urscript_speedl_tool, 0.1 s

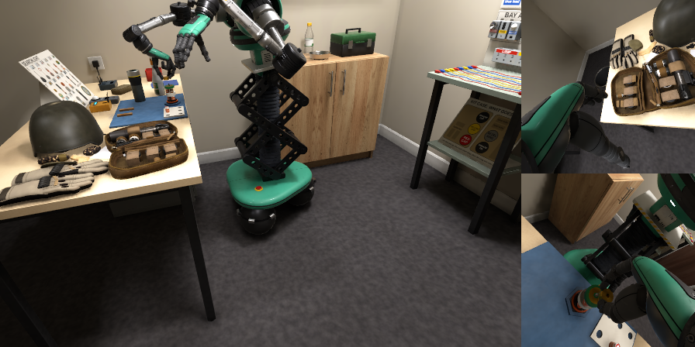R -470 310 1475, 0 100 0, 87 0 50, 17, tips 15 32 124, 24 62 125, 6 66 125, -10 43 56, -22 42 51. L -229 175 1039, 0 100 -1, 69 1 73, 96, tips 15 12 123, 21 -106 124, 4 -106 125, -12 -107 122, -28 -104 102. Base. Camera 1207, -3 51 86, 100 5 0

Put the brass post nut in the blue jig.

speedl(in_tool([-0.070, -0.136, -0.004, 0.00, -0.02, 1.82]), a=5) # right
rq_move(249) # right
set_thumb([0.000, 0.000, 0.000]) # right
set_index([0.000, 0.000, 0.000]) # right
set_middle([0.000, 0.000, 0.000]) # right
set_ring([0.000, 0.000, 0.000]) # right
set_little([0.000, 0.000, 0.000]) # right
speedl(in_tool([0.000, 0.000, 0.000, 0.00, 0.00, 0.00]), a=5) # left
rq_move(0) # left
set_thumb([0.000, 0.000, 0.000]) # left
set_index([0.000, 0.000, 0.000]) # left
set_middle([0.000, 0.000, 0.000]) # left
set_ring([0.000, 0.000, 0.000]) # left
set_little([0.000, 0.000, 0.000]) # left
set_base([0.000, 0.000, 0.00])
